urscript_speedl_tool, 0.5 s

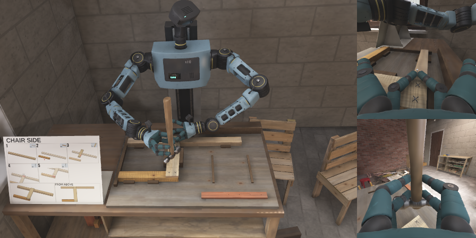R -86 880 939, 78 0 -63, -63 0 -78, 16, tips 19 -16 130, 19 16 131, -19 17 130, -19 -17 130. L -106 991 1156, -99 11 -13, -13 0 99, 112, tips 19 91 116, 19 -91 117, -19 -6 131, -19 10 131. Base. Camera 1083, -4 61 79, 100 6 0

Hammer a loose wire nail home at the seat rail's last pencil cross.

speedl(in_tool([0.000, 0.000, 0.000, 0.00, 0.00, 0.00]), a=5) # right
rq_move(252) # right
set_thumb([0.000, 0.000, 0.000]) # right
set_index([0.000, 0.000, 0.000]) # right
set_middle([0.000, 0.000, 0.000]) # right
set_ring([0.000, 0.000, 0.000]) # right
speedl(in_tool([0.000, 0.001, -0.002, 0.00, 0.00, 0.00]), a=5) # left
rq_move(0) # left
set_thumb([0.000, 0.000, 0.000]) # left
set_index([0.000, 0.000, 0.000]) # left
set_middle([0.000, 0.000, 0.000]) # left
set_ring([0.000, 0.000, 0.000]) # left
set_base([0.000, 0.000, 0.000])
